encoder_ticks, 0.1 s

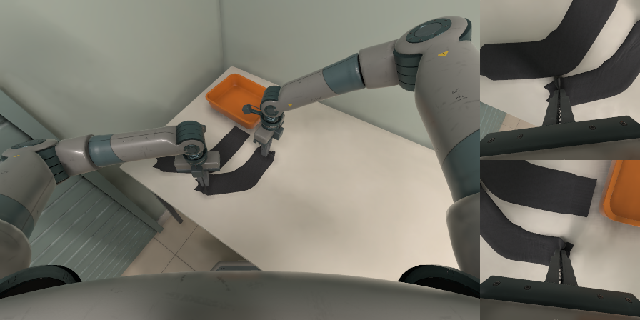R joints 88 18 -127 90 -93 53 -162, 595 -99 822, 0 0 -100, 83 -55 0, 3. L joints 53 34 -83 115 56 -90 82, 465 126 822, 0 0 -100, 4 -100 0, 3. Torso joints 809. Base. Head 0 58. Camera 126 0 1520, 53 0 -85, 0 -100 0
3048,2249,604,3073,990,2646,203,3,2649,2435,1103,3359,2684,1027,2979,3,809,0,0,2048,2048,2708

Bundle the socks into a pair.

3070,2256,617,3090,1008,2661,199,1,2669,2444,1118,3381,2712,1006,2982,1,810,0,0,2048,2048,2707
